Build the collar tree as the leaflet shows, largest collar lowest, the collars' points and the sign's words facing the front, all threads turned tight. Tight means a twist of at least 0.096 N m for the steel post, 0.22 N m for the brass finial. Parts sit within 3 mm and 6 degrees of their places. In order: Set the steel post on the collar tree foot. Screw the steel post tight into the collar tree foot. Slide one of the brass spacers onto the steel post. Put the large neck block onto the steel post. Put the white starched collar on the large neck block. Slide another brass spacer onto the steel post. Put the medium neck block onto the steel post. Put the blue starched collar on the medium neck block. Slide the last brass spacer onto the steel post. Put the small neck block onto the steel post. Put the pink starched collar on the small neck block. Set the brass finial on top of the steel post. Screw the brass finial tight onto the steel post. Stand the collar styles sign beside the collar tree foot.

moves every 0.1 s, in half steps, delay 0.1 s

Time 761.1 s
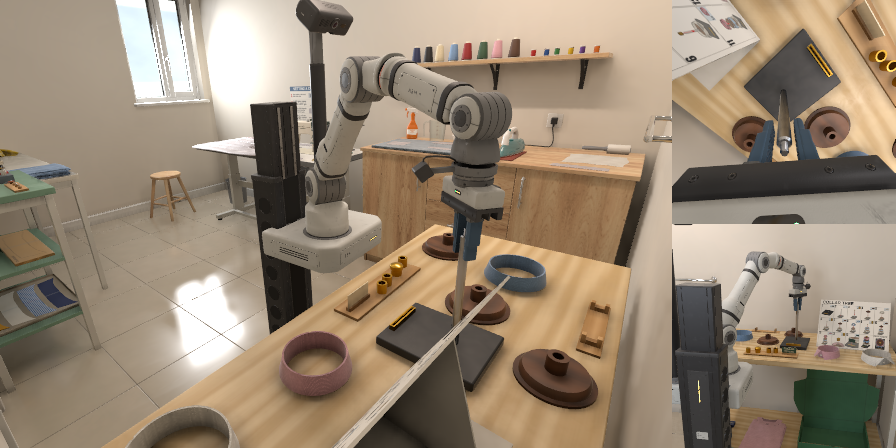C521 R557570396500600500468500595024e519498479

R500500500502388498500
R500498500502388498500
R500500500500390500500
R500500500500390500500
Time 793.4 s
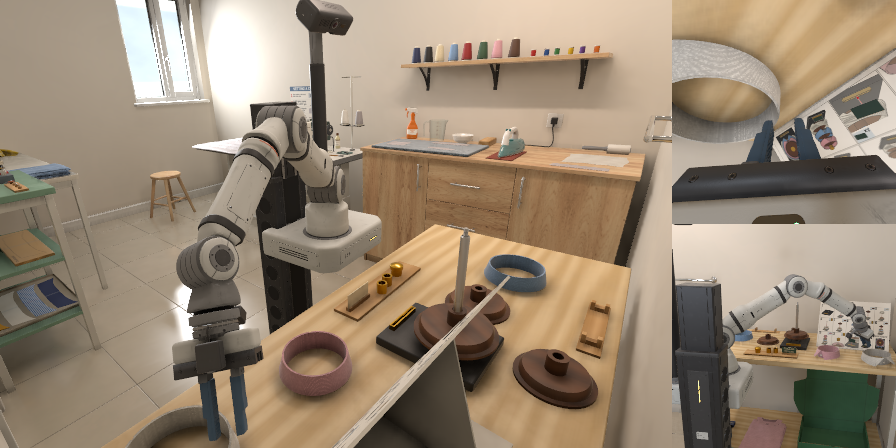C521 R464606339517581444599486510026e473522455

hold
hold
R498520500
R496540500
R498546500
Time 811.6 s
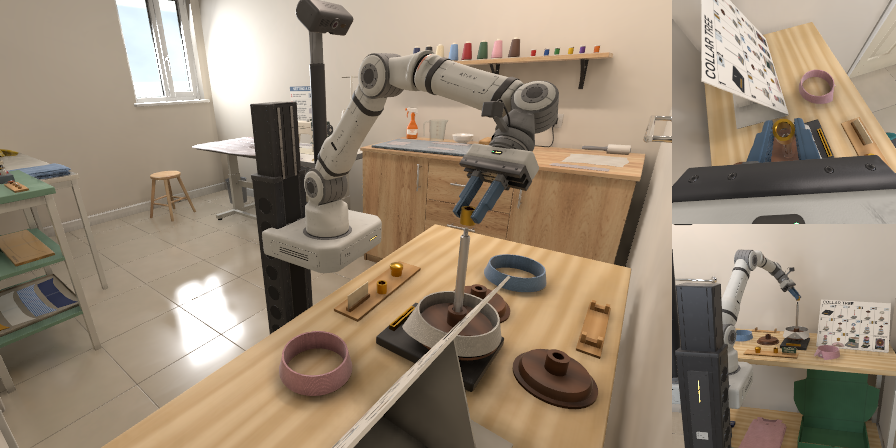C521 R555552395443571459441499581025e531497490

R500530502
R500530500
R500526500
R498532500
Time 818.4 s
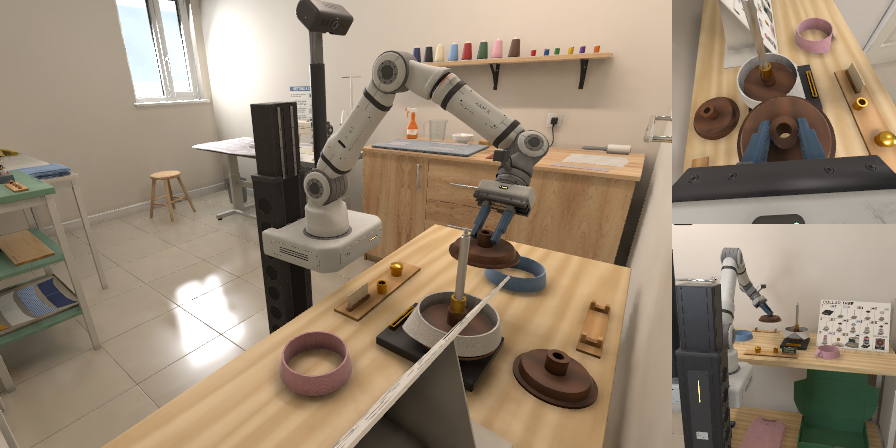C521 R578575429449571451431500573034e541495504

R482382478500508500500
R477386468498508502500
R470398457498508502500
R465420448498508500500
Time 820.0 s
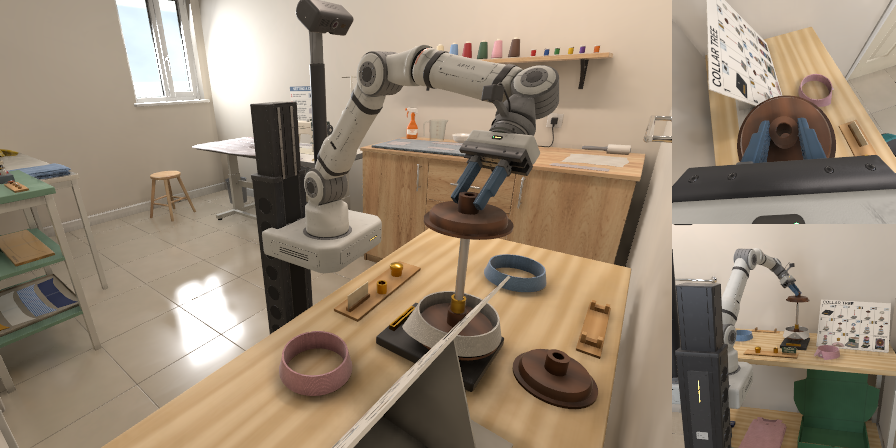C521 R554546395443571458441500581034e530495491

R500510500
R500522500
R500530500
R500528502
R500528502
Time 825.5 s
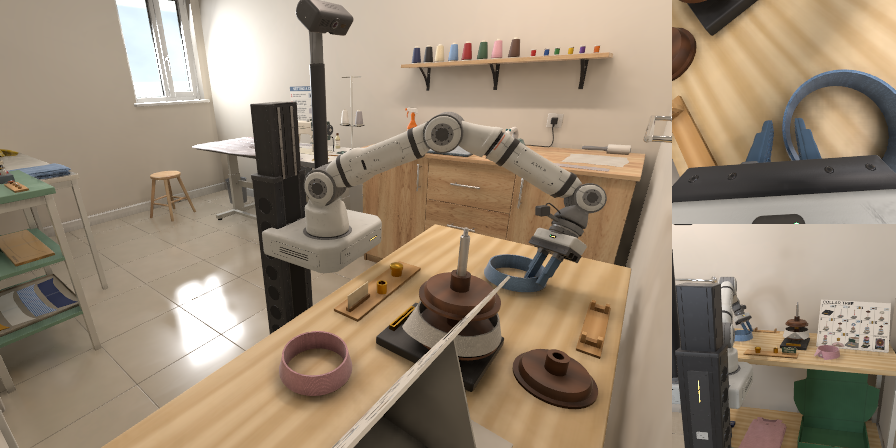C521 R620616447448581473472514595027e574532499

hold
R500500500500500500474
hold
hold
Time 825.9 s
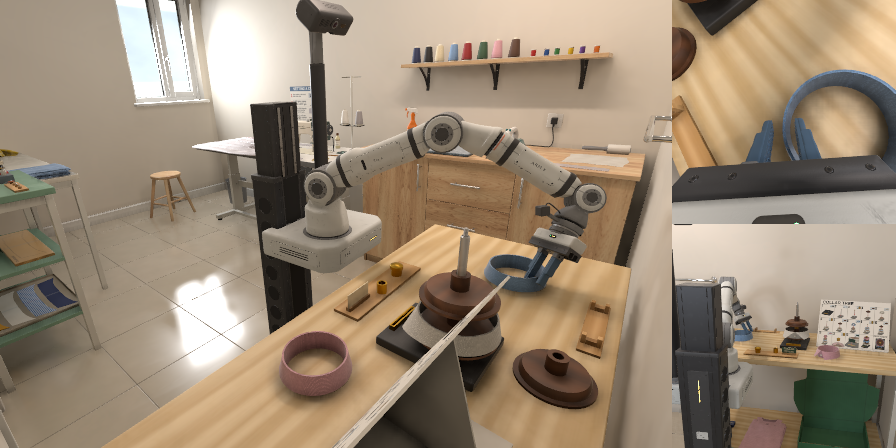C521 R620616447448581473472514595023e574532499

hold
hold
hold
R498496502
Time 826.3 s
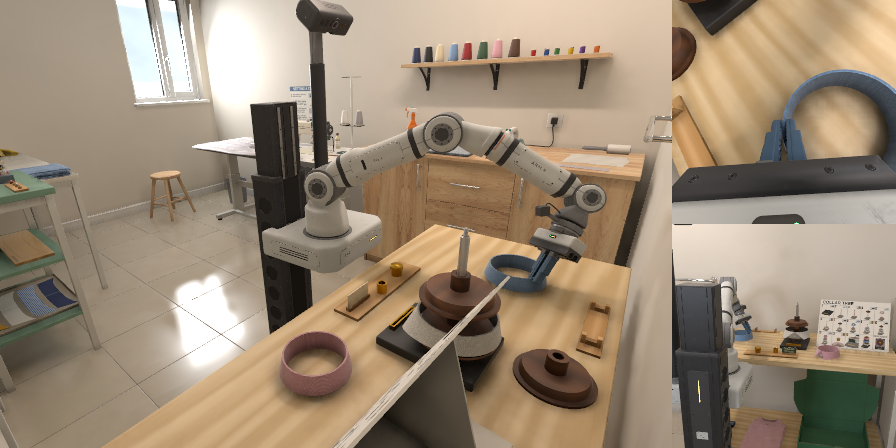C521 R620616447448581472472514595005e574532499

R498476500
R496454496
R485436484
R471426471
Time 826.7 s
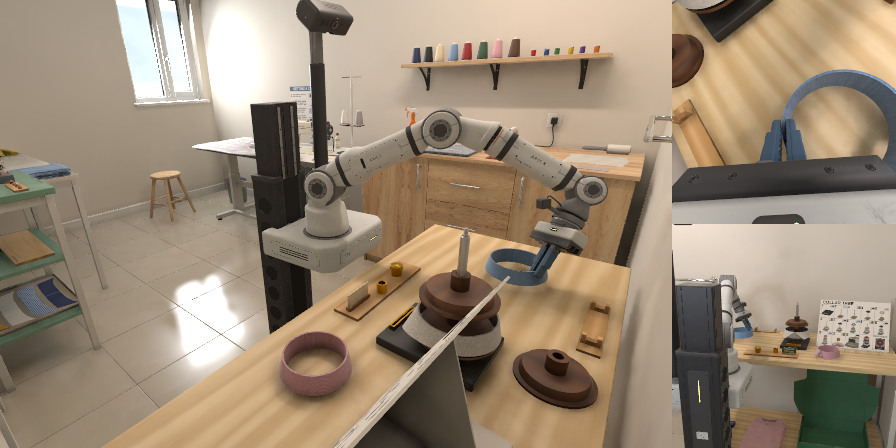C521 R620609446448581472471514595005e573530500

R458414458
R449404449
R445398444
R443398444500500500500
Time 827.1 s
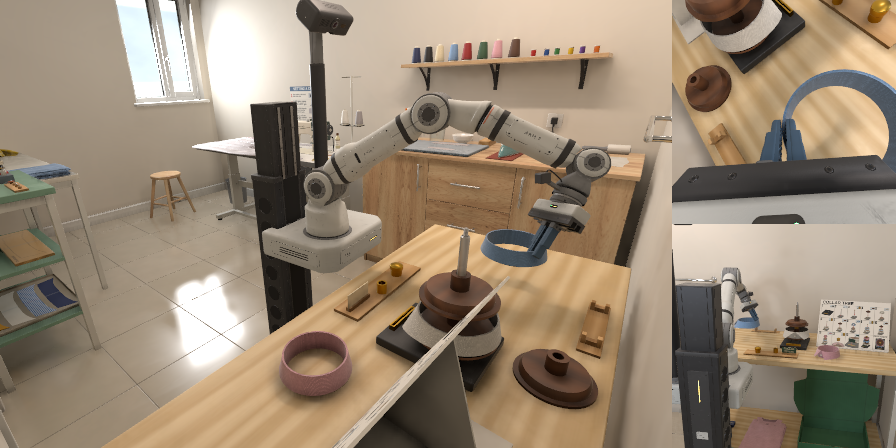C521 R610591437448581473472514595005e565520497

R445400444
R445400444
R444400442
R442400442
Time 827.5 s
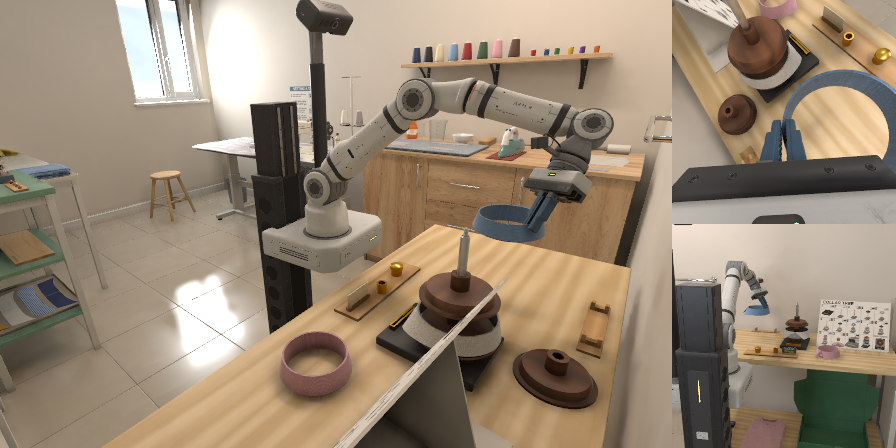C521 R599569425449581473471514595005e555511494

R440406438
R438412435
R436426433502492498500
R440440436504478496500
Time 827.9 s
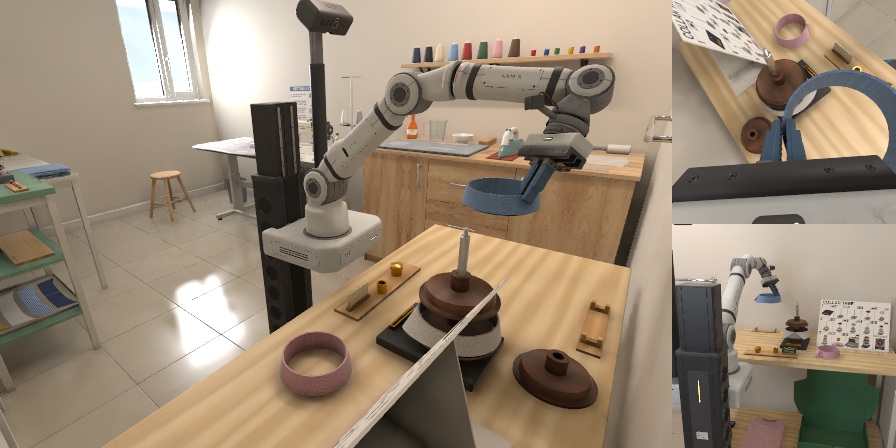C521 R586550412449581472471514595005e548507490

R455462447505454494500
R474480459507434493500
R483490470505424492500
R485496472501422494500
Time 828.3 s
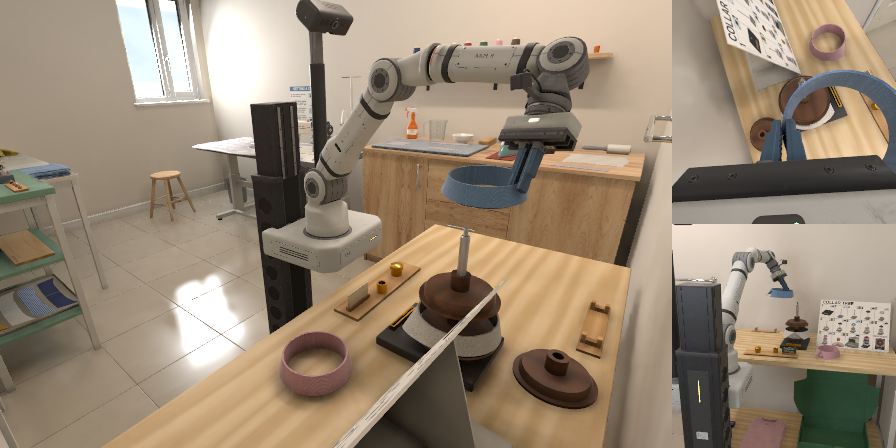C521 R577543401465585460439512578005e537499491

R485502470496422498500
R483508470492426499500
R483524472492438501500
R484542476492454503500
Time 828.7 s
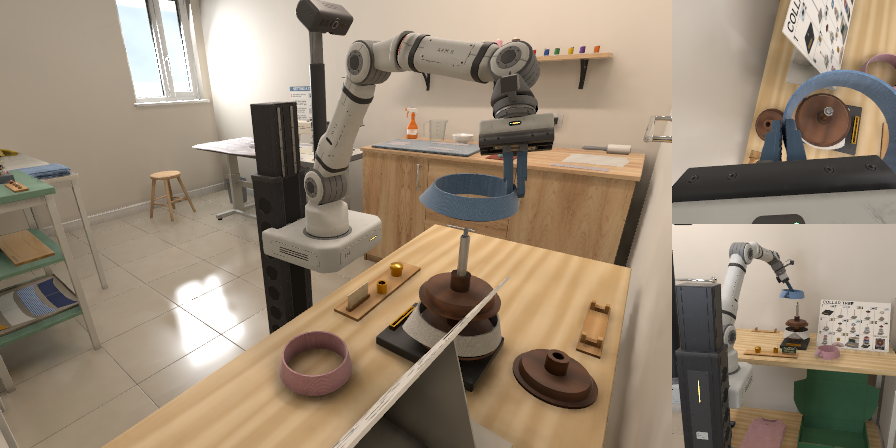C521 R574544394492583445407515535005e523489499

R489572485496474502500
R495596493
R498608500
R500604502
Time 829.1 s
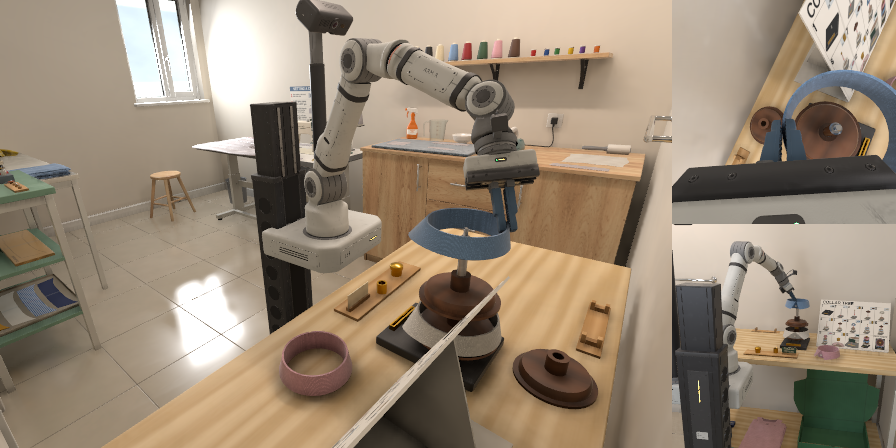C521 R572560391501581442403514519005e520488498

R500582504
R500554502
R500526502
hold
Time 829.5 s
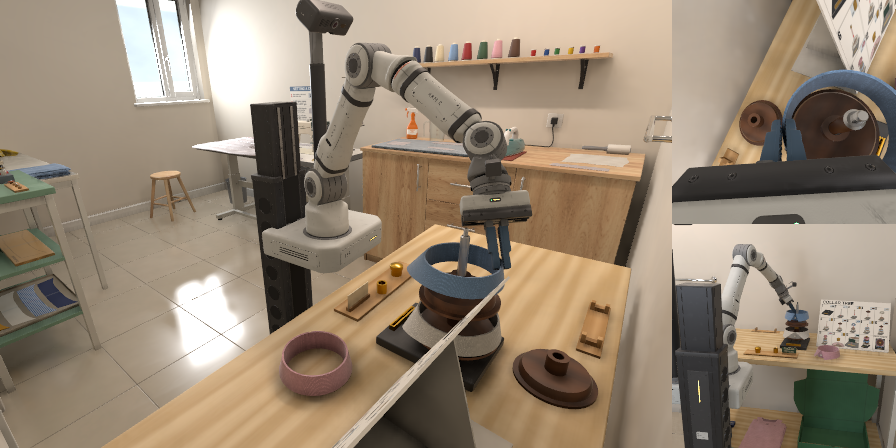C521 R572576392501581442403514519005e523490494

R500500500
hold
R500502500
R500510500500498502500
R502520498498498502500
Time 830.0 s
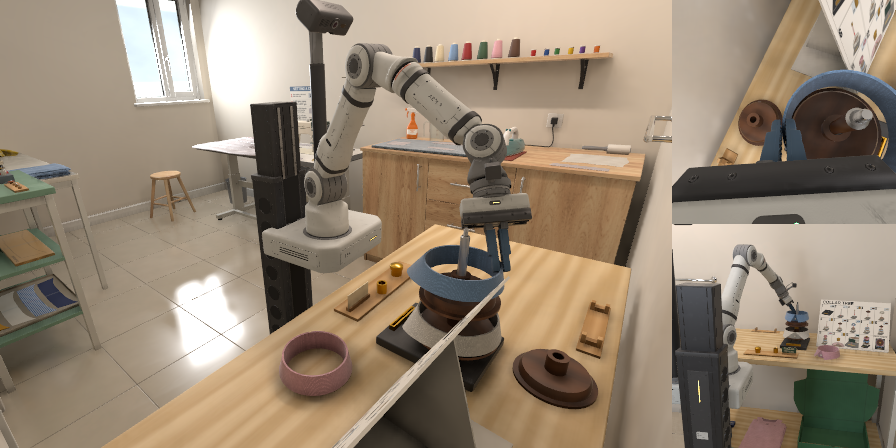C521 R572576392501581442403514519005e523491494

R502524498
R500522500
R500520500
R500520500
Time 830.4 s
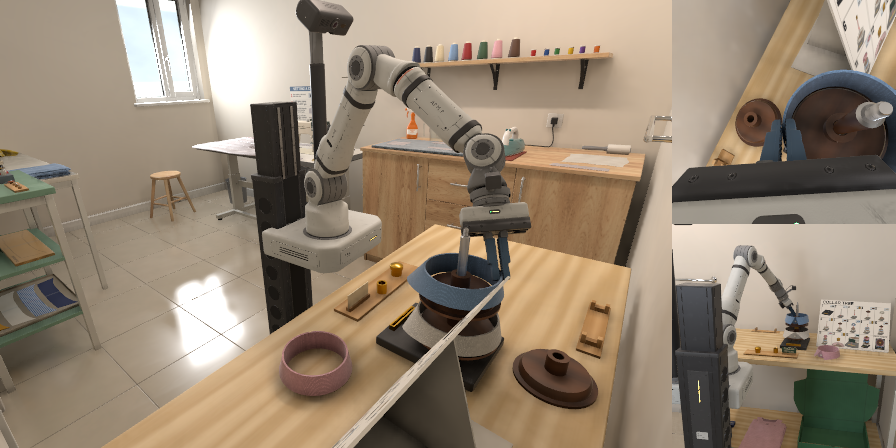C521 R572581391501581441403514518005e524492493

R500512502
hold
hold
R500500500
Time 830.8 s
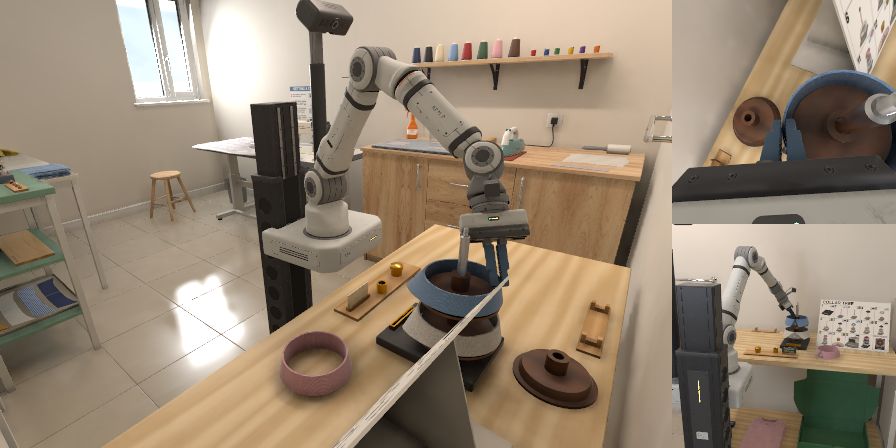C521 R572584391501581441403514518005e525493492

R500500498500500500513
hold
hold
hold
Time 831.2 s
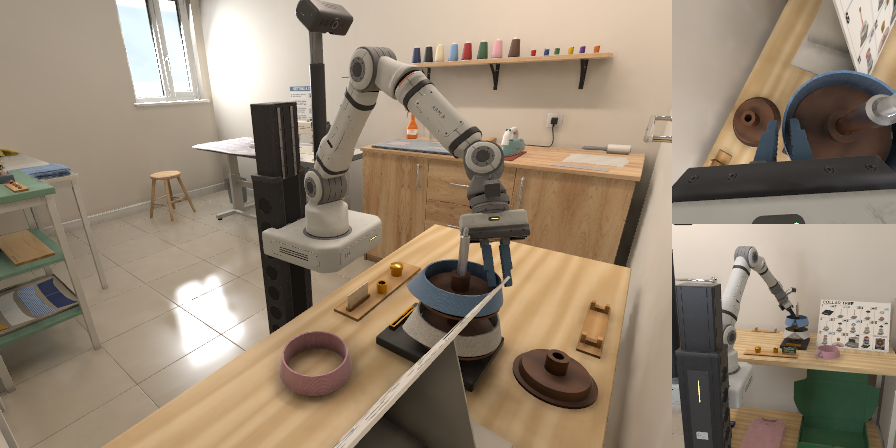C521 R573584391501581441403514518018e525493492

R500496502
R500476502
R500456504
R501450514500502498500
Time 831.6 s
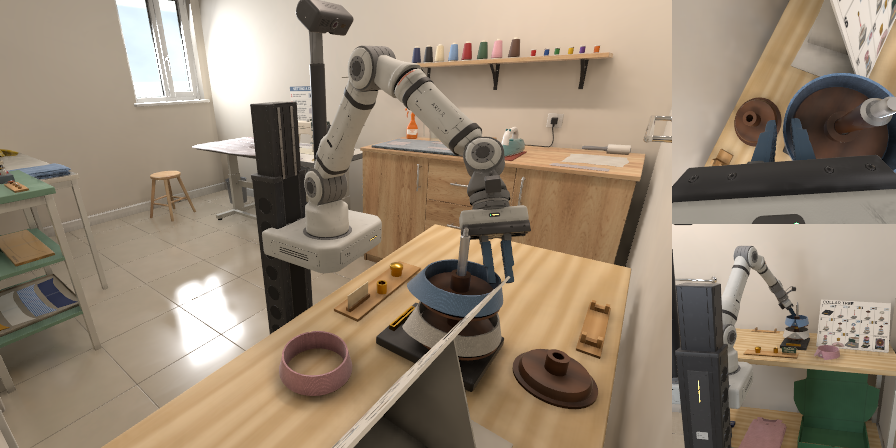C521 R573580391501581441403514518018e524492492

R503456532500504496520
R500460562501512494500
R491468588503524492500
R473488604507540493500
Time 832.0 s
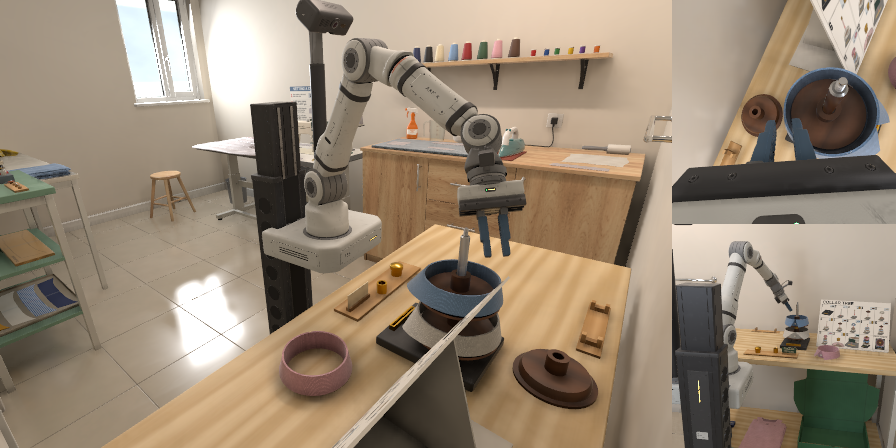C521 R572571401500581441404517524024e521487500

R453514606509552493500
R432540600508562497500
R419558590508566503500
R412572580505566511500
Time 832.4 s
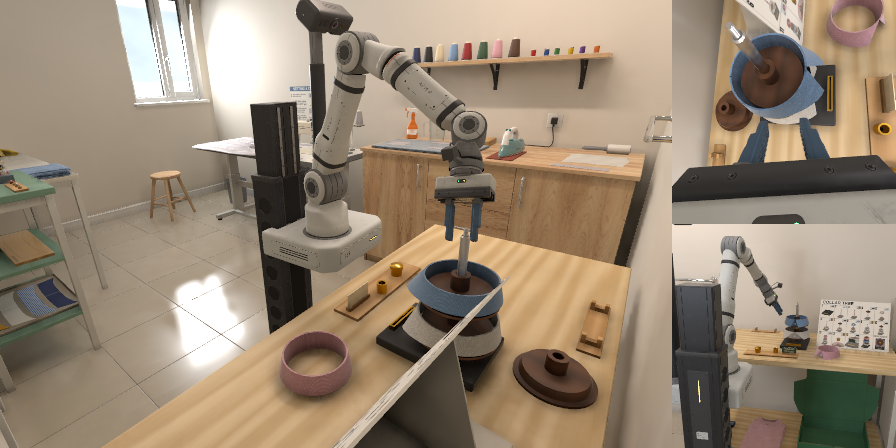C521 R561576423482584449422519559038e517482511

R408578571502562516500
R407582565502556522500
R407584563504550524500
R414580560503542526500
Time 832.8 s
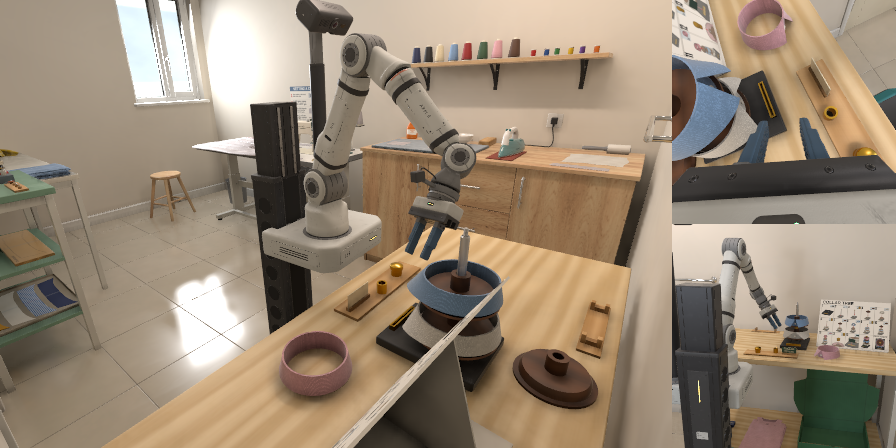C521 R542592437453581465452510587038e520484508

R420570554503534526500
R440552540504522522500
R461536526505512515500
R480518514503506508500
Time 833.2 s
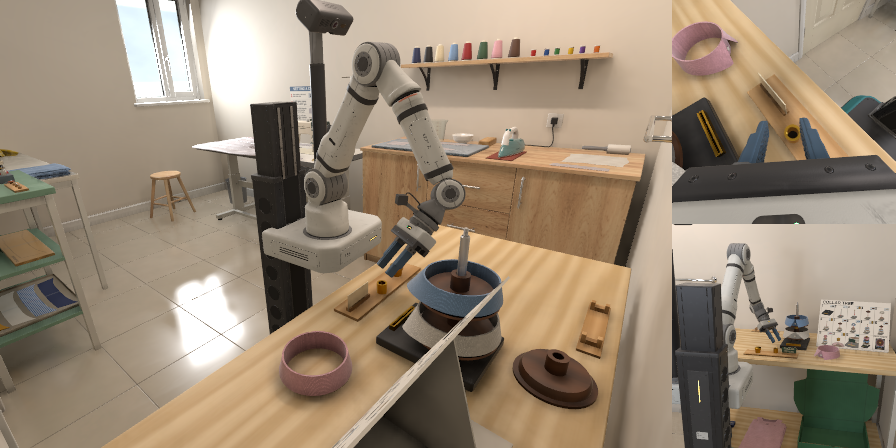C521 R528606447434572478470501596038e527490500

hold
hold
hold
R500514500
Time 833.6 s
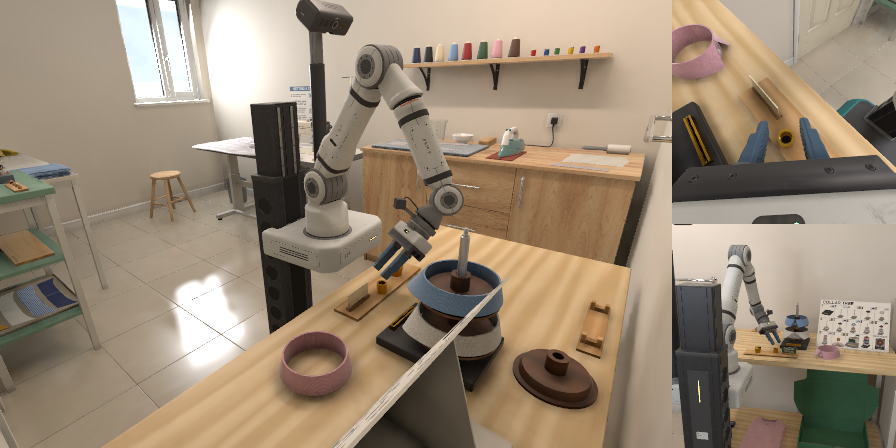C521 R526607448432570480472500596038e529491498

R498530502
R498540502
R498540500
R500534500
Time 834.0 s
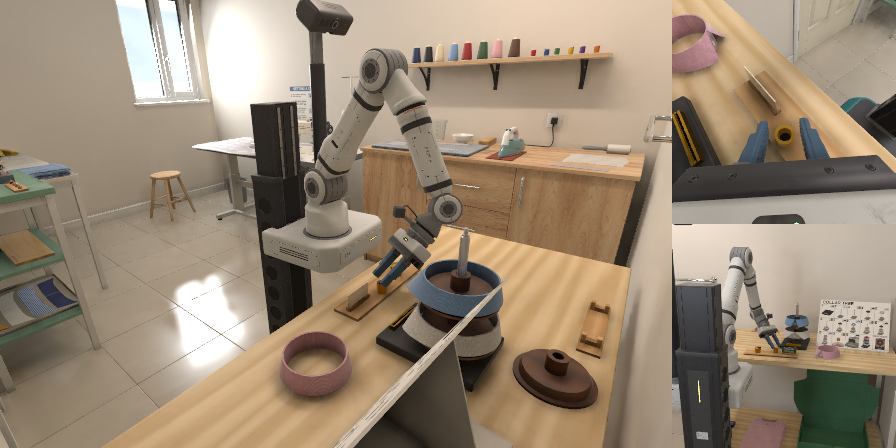C521 R526614448432571480472500596038e532494496

R500524500500500498500
R500512500
hold
R500500500
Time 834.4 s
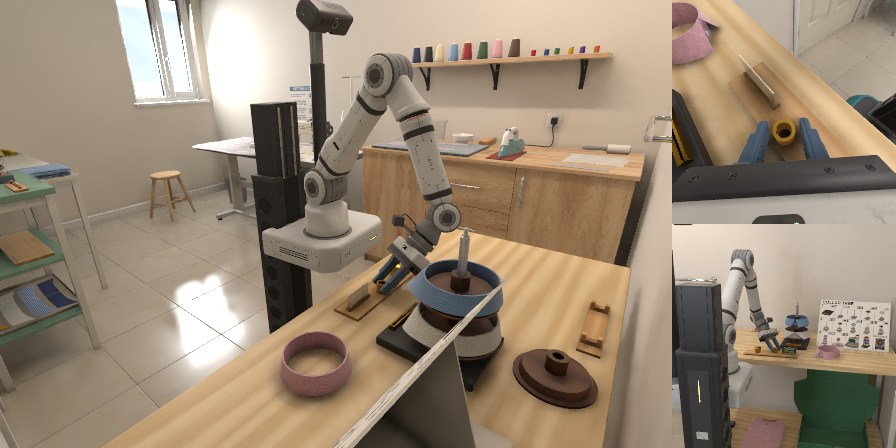C521 R526618448432571481472500596038e534496493

hold
R500500500500500500462
hold
hold
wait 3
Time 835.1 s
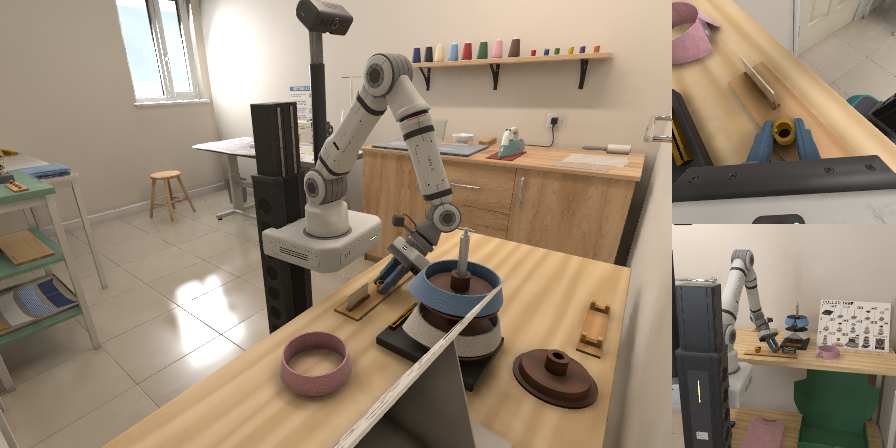C521 R526618448432571481472500596026e534497493

R500496500
R500478500
R502456496
R510438483496496496500
R520426466495492491500
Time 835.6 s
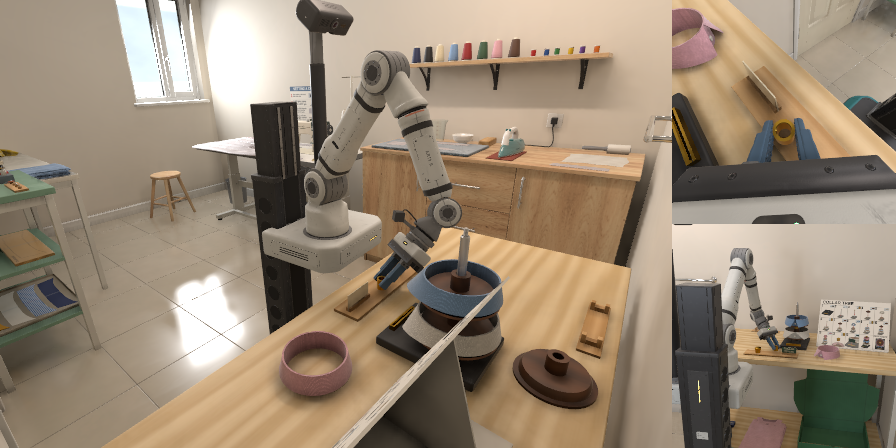C521 R526614448432571480472500596025e532494495

R527414450493486489500
R532404441495478489500
R535400435497472492500
R535398433499470494500
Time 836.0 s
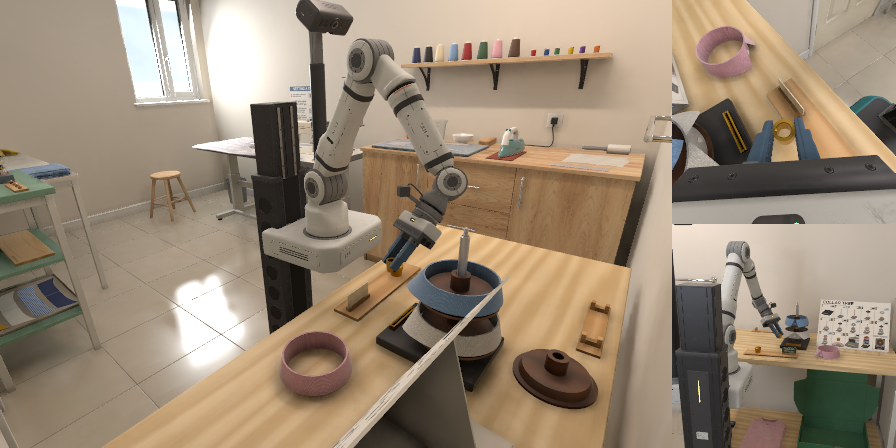C521 R531596438440575471463506593025e523487503

R535398433500468498500
R537400433500466502500
R537402433499464506500
R539404430499464506500
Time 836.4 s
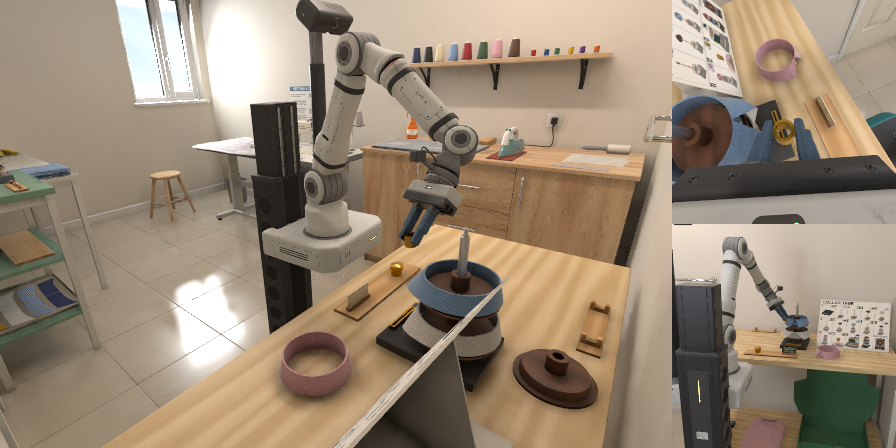C521 R539574424450576458442507581025e516483509

R540406426499466508500
R542412422499470510500
R542428420497474510500
R540446424495480506500
